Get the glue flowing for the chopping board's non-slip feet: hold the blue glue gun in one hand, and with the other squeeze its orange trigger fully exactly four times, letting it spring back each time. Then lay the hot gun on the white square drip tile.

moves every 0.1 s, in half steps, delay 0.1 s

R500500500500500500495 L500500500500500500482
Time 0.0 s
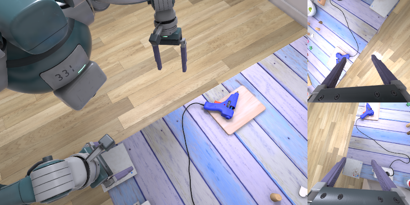C564 R474639280530589535561510422080e405606251 L513641355515594470407524528080e493579428

R497506503500498500500 L504504499500496500500
R491514508498494499500 L509512499497492501500
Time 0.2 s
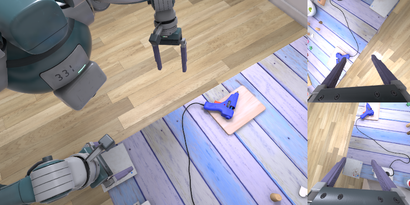C564 R474639280530589535561510422079e405606251 L513641355515594470407524528080e493579428

R480534516497488497500 L522526497493480502500
R466554527496482494500 L535540495489468503500
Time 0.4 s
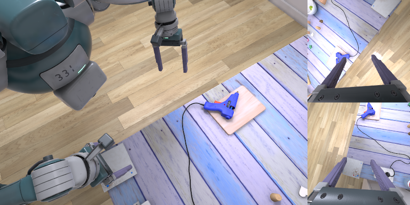C564 R473640280530589535563509423075e404606251 L514643355515594469406523525078e493579427

R454574535496476494500 L546552494486458504500
R449584540494472494500 L551558492484452503500
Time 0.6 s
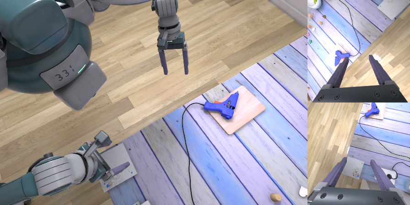C564 R469646283529589535568506427075e401609251 L518647355518593467403523512062e493580427

R446590543492468493500 L556562491484446503500
R444590542492468493500 L558564492484446503500
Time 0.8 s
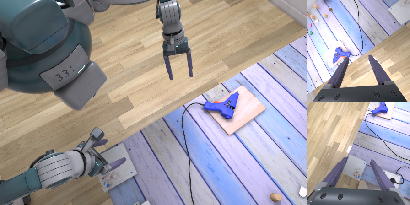C564 R464655287528589536575503434075e396613252 L523653354522591466403522494062e495583426

R443592544494468494500 L559566494482446504500
R443592544494470494500 L559564494482446504500
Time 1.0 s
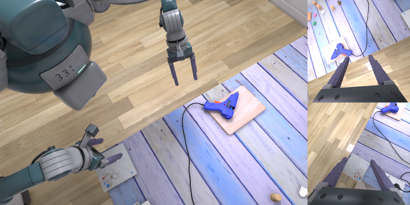C564 R457666293525589537584499445075e389617254 L530661353528589465406518471062e497591424

R449584540494472494500 L557564494482446503500
R455572534494474494500 L557562494484446503500
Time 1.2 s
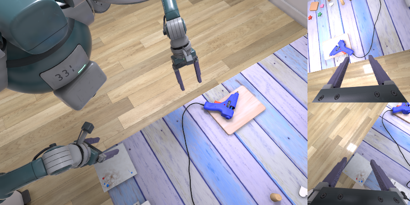C564 R453673296524590537588496452075e387619255 L535666353532588465411515457062e498593423

R464554526496480494500 L557564494484446503500
R475538517497486497500 L561564495484446503500
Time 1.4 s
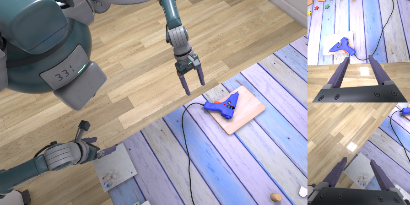C564 R448681300523590537592493461075e383622257 L542674352538587467423510438062e499603419

R489520509 L559564494482448503500
R497508503 L561564495482446503500
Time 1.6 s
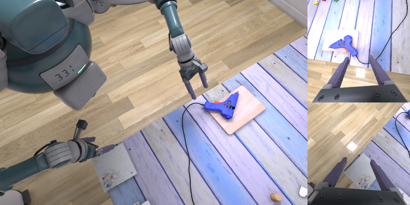C564 R447683301522590537593492464075e382622258 L546679351541586469432507427062e499606418

R499500502500500500500 L554558495484450503500
L548552495486454504500
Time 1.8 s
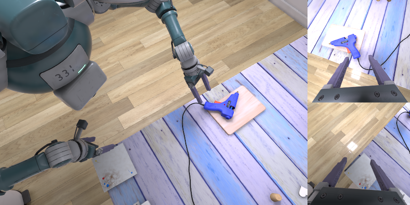C564 R446684301522590537593492464075e382623258 L551685351545585472445501416062e499613414

L537540497489464503500
L526528498493476502500
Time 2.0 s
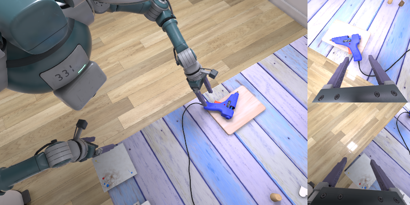C564 R446684301522590537593492464075e382623258 L556690351548584475458496409062e498618409

L515514499496488501500
L507504498
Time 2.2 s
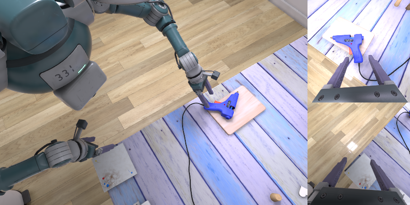C564 R446684301522590537593492464075e382623258 L558693350549584476465494406062e498622406

hold
hold
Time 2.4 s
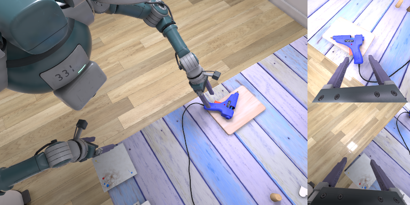C564 R446684301522590537593492464075e382623258 L558693350549584476466494406062e498622406

L500502500
L500508500
L500520500
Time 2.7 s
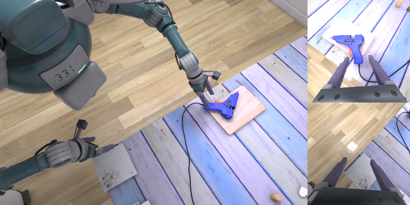C564 R446684301522590537593492464075e382623258 L558693350549584476465494406062e498622405

L501538498
L503552499
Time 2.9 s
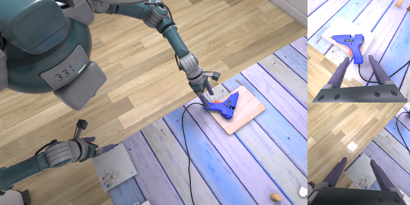C564 R446684301522590537593492464075e382623258 L558695350549584476465494406062e497623405

L501554498
L501550498
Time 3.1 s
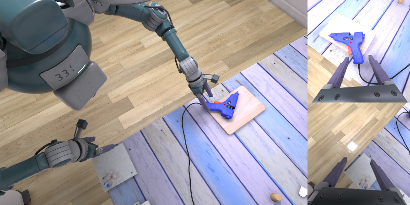C564 R446684301522590537593492464075e382623258 L559700350549584476465494406062e497625402

L501538498
L503524499
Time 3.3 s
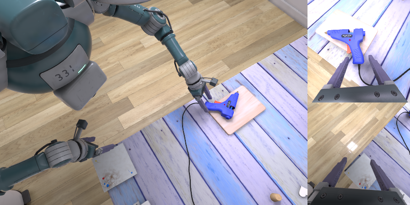C564 R446684301522590537593492464075e382623258 L559705350549584476465494406062e496627400

L502512501
hold
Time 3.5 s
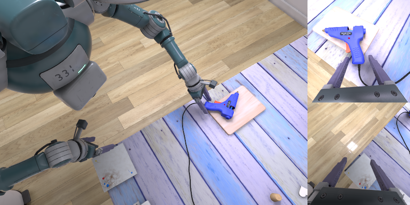C564 R446684301522590537593492464075e382623258 L559708350549584476465494406062e495629397

hold
hold
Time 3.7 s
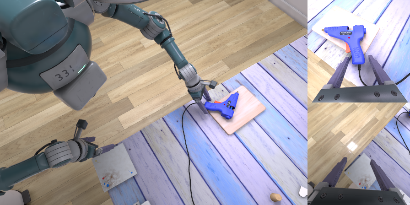C564 R446684301522590537593492464075e382623258 L559708350549584476465494406062e495629397

L500502500500498500489
L500504500500498500460
L500504500500498500460
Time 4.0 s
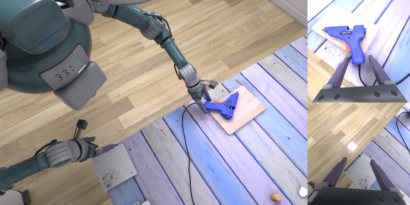C564 R446684301522590537593492464075e382623258 L559709350549584477466494406062e495629397

L500500500500500500460
L500498500500500500460
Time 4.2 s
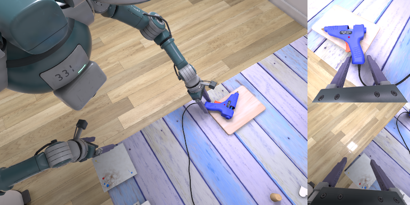C564 R446684301522590537593492464075e382623258 L559709350549584477466494406043e495629397

L500500500500500500460
L500500500500500500490
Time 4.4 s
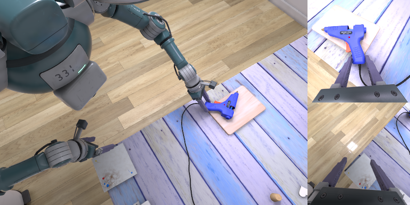C564 R446684301522590537593492464075e382623258 L559709350549584477466494406040e495629397

L500498500500500500490
L500488500500500500490
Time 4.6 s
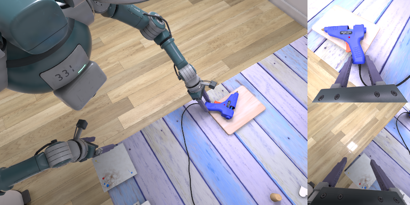C564 R446684301522590537593492464075e382623258 L559709350549584477466494406040e495629397

R502502501 L498476499500502500500
L487456494501508498500
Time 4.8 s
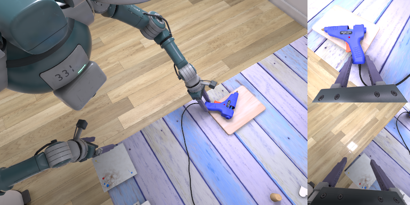C564 R446684301522590537593492464075e382623258 L559708350549584477466494406040e495629397

R503502503 L472446491501518498500
R503502505 L443456481501534496500
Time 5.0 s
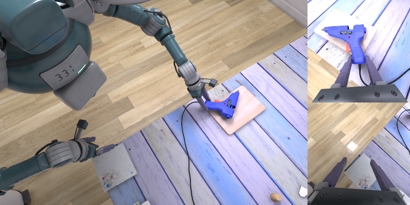C564 R447684301522590537593492464075e382623258 L556702349548584474461494408040e496626403

R504502506 L420474473501546496500e499470548
R504504506 L406490467503552497500e498476537
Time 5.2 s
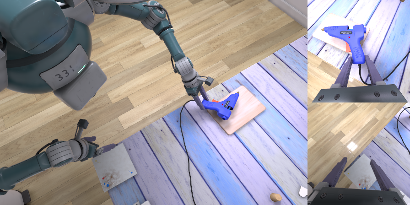C564 R447684302522590537593492464075e382623258 L551699347546583470452495413040e496625405

R506504506 L402496465504554495500e497482528
R508504509 L401500467502554494500
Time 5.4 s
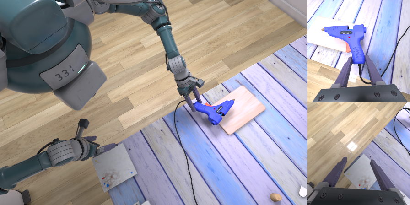C564 R447684302522590537593492464075e383623259 L542698344541583463437497423040e495622409

R509504511 L403500470501552496500
R509506511 L403498470503552497500
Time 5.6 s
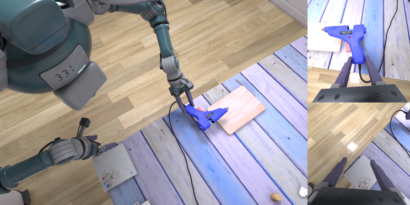C564 R448685303522590537593492464075e384624259 L532698341535583457424499435040e495621412

R511506512 L403496468503552497500
R511506512 L401498469501554496500
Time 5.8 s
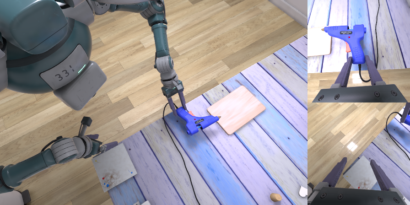C564 R449686305522590537593492464075e386626260 L520698337526583451411501454040e494620413

R510506514 L403498470501554496500
R509504511 L402498472502552494500
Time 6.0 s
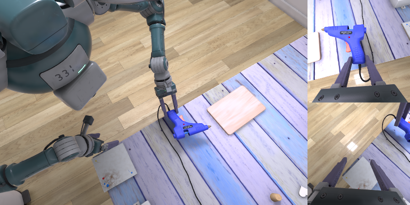C564 R450686306522590537593492464075e386626260 L512698335520583448406502467040e494620414

R509504511 L402498472502552494500
R509504509 L401498474501552496500
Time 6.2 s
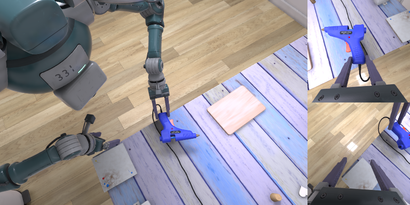C564 R451686307522590537593492464075e387627261 L503698332512583446401504484040e495620413

R509504509 L401498474503552497500
R506504508 L402496472501552496500e510512470
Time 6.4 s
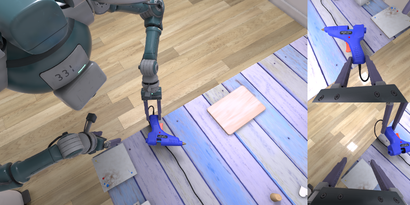C564 R452687308522590537593492464075e388628261 L493697329503584446400505502040e495621412

R506504508 L401498474501554496500
R504504506 L401498475501554496500
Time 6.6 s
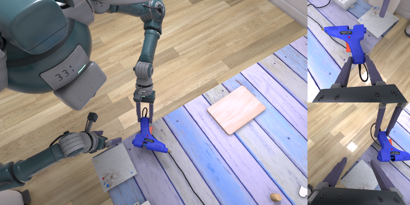C564 R452687309522590537593492464075e389628262 L483697327495584447402507520040e495623409

R505502504 L404498477503550497500
R503502503 L413498477501546496500
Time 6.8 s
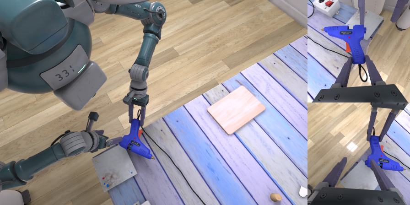C564 R453688309522590537593492464075e390629262 L473697324486585449408507538040e496624405

L429498480501538498500
R501500503 L449498487501528498500
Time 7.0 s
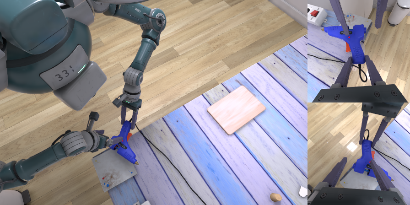C564 R453688310522590537593492464075e390629263 L463697322479586454416509554040e496628398

R501500503 L466498493500518500500
L484498497
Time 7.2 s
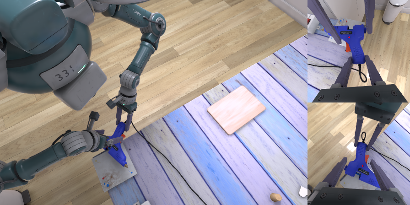C564 R454688310522590537593492464075e390629263 L460697321476586456420509560040e496629396

hold
hold
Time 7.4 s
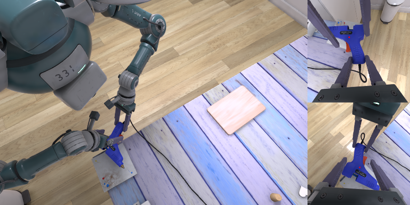C564 R454688310522590537593492464075e391629263 L459697321475586456421509561040e496629396

hold
R503512503
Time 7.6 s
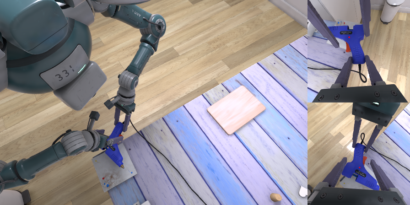C564 R454688310522590537593492464075e391629263 L459697321475586456421508561040e496629396

R504524508
R506538515501498498500
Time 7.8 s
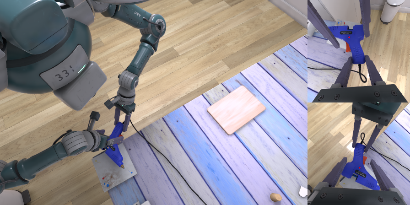C564 R454690311522590537593492464075e391630264 L459697321475586456421508561040e496629396

R507542517
R508538513
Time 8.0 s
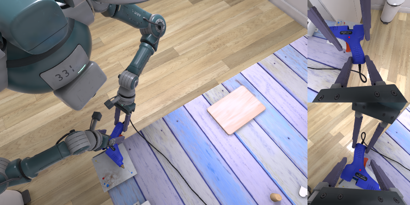C564 R454693312522590538593492465075e391631264 L459697321475586456421508561040e496629396

R507528511498500499500
R503516505
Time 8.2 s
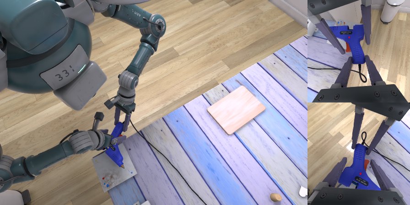C564 R455697313523590538593491465075e392633266 L459697321475586456421508561040e496629396

hold
hold
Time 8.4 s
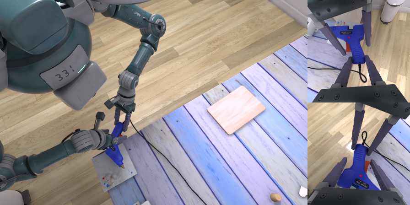C564 R455698314523590537593491465075e393634267 L459697321475586456421508561040e496629396

R501500498500500500460 L500500500498500499500
R500500500500500500460
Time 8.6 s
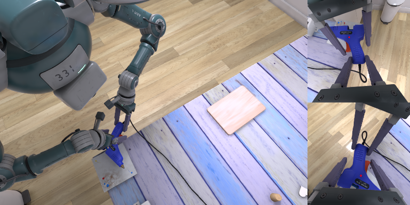C564 R455698314523590537593491465075e393634267 L459697321475586456421509561040e496629396

R500500500500500500460
hold
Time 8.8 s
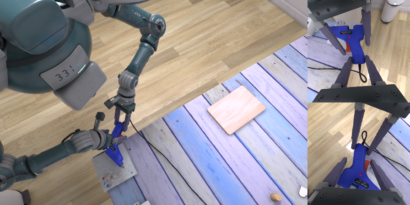C564 R455698314523590537593491465075e393634267 L459697321476586455421509561040e496629396

R500500500500500500460
R500500500500500500460
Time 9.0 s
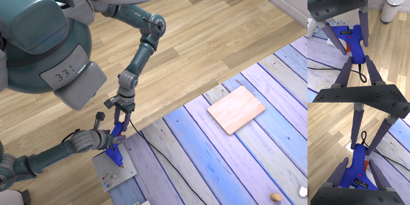C564 R456698313523590537593491465061e393634267 L458697321475586456421509561040e496629396

R497500501500500500460
R498500499500500500460
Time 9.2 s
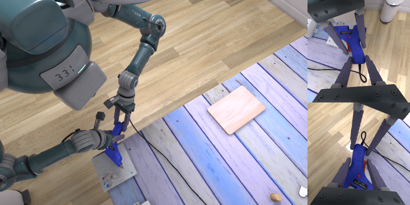C564 R456698314523590537593491465047e393634267 L459697321475586455422509561040e496629396

R499500497500500500490
R499500497500500500490
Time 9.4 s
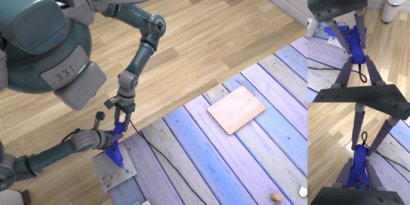C564 R456698314523590537593491465039e393634268 L459697321476586455421509560040e496629396

R499500496500500500490
R499500497500500500490
